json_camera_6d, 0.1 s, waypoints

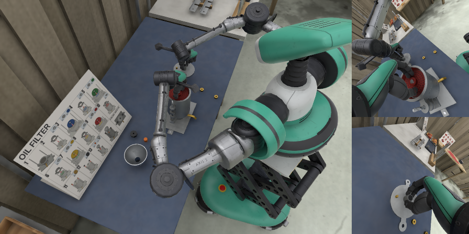R 38 -246 1231, 0 54 84, 33 -80 50, 13, tips 16 33 124, 24 61 125, 5 62 125, -10 40 59, -21 40 53. L 11 -104 1059, -3 52 86, -37 79 -49, 35, tips 15 -22 125, 24 -71 125, 7 -72 125, -10 -41 64, -22 -40 58. Base. Camera 1810, -1 -52 -85
{"right": {"position": [0.038, -0.246, 1.231], "rotation": [-0.942, -0.281, 0.181, 0.335, -0.796, 0.504], "gripper": 0.013, "thumb": [0.016, 0.033, 0.124], "index": [0.024, 0.061, 0.125], "middle": [0.005, 0.062, 0.125], "ring": [-0.010, 0.040, 0.059], "little": [-0.021, 0.040, 0.053]}, "left": {"position": [0.011, -0.104, 1.059], "rotation": [0.929, 0.330, -0.166, -0.369, 0.790, -0.490], "gripper": 0.035, "thumb": [0.015, -0.022, 0.125], "index": [0.024, -0.071, 0.125], "middle": [0.007, -0.072, 0.125], "ring": [-0.010, -0.041, 0.064], "little": [-0.022, -0.040, 0.058]}, "base": [0.000, 0.000, 0.000]}

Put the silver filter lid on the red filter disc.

{"right": {"position": [0.037, -0.248, 1.214], "rotation": [-0.980, -0.168, 0.103, 0.197, -0.827, 0.526], "gripper": 0.000, "thumb": [0.017, 0.057, 0.114], "index": [0.022, 0.048, 0.120], "middle": [0.005, 0.049, 0.119], "ring": [-0.010, 0.041, 0.058], "little": [-0.021, 0.040, 0.053]}, "left": {"position": [0.011, -0.104, 1.059], "rotation": [0.929, 0.331, -0.166, -0.369, 0.790, -0.490], "gripper": 0.035, "thumb": [0.015, -0.022, 0.125], "index": [0.024, -0.071, 0.125], "middle": [0.007, -0.072, 0.125], "ring": [-0.010, -0.040, 0.065], "little": [-0.022, -0.040, 0.058]}, "base": [0.000, 0.000, 0.000]}
